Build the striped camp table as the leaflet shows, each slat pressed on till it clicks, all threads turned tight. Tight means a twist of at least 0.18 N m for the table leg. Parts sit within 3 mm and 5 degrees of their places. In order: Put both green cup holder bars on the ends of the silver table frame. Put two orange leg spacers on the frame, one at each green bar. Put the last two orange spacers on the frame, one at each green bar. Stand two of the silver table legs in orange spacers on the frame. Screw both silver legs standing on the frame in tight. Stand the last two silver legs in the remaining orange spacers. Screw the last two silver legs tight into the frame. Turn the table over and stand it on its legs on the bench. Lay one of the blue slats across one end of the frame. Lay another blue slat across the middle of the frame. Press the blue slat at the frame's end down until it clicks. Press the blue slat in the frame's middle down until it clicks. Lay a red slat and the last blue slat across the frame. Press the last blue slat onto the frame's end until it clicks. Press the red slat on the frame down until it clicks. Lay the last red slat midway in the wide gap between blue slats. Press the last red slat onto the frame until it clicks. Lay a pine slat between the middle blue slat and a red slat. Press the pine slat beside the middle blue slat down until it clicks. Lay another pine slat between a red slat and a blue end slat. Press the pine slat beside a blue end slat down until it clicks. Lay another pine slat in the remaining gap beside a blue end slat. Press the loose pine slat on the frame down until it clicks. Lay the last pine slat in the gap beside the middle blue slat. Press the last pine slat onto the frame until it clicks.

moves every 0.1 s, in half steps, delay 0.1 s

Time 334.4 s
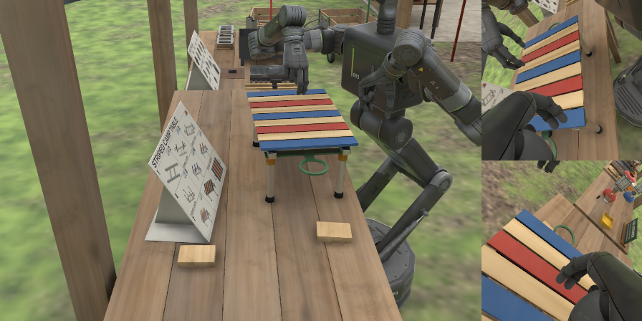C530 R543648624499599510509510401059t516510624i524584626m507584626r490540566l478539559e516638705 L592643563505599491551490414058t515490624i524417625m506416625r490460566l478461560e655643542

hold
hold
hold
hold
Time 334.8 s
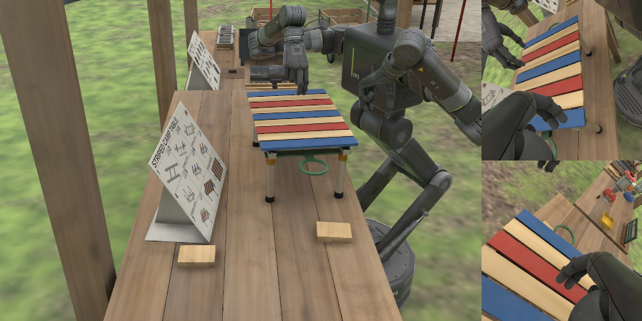C530 R543648624499599510509510401059t516510624i524584626m507584626r490540566l478539559e516638705 L592643563505599491551490414058t515490624i524416625m506416625r490460566l478461560e655643542

hold
hold
hold
hold
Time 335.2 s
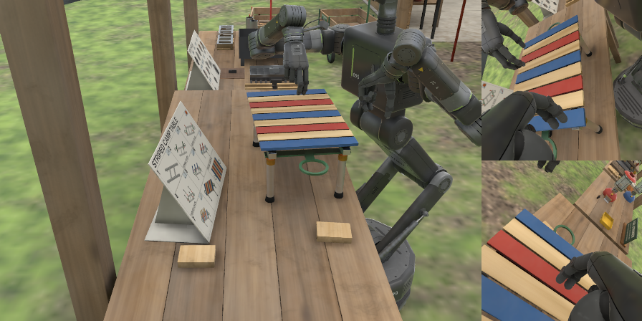C530 R543648624499599510509510401059t516510624i524584626m507584626r490540566l478539559e516638705 L592643563505599491551490414058t515490624i524416625m506416625r490460566l478461560e655643542

done
